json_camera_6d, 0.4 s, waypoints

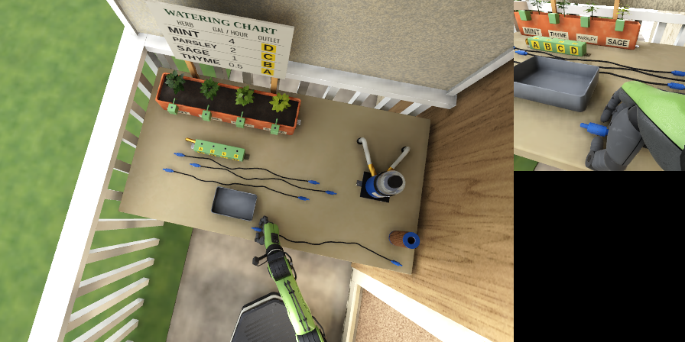R 6 238 1215, -45 1 89, 26 -96 14, 15, tips 17 26 106, 17 68 107, 6 44 74, -10 40 66. Base. Camera 1234, -1 -16 -99
{"arm": {"position": [0.006, 0.238, 1.215], "rotation": [-0.853, -0.294, -0.432, 0.257, -0.956, 0.144], "gripper": 0.015, "thumb": [0.017, 0.026, 0.106], "index": [0.017, 0.068, 0.107], "middle": [0.006, 0.044, 0.074], "ring": [-0.010, 0.040, 0.066]}, "base": [0.000, 0.000, 0.000]}

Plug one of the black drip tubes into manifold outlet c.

{"arm": {"position": [0.006, 0.238, 1.217], "rotation": [-0.853, -0.296, -0.429, 0.259, -0.955, 0.144], "gripper": 0.007, "thumb": [0.018, 0.030, 0.107], "index": [0.018, 0.061, 0.108], "middle": [0.006, 0.044, 0.075], "ring": [-0.010, 0.040, 0.067]}, "base": [0.000, 0.000, 0.000]}
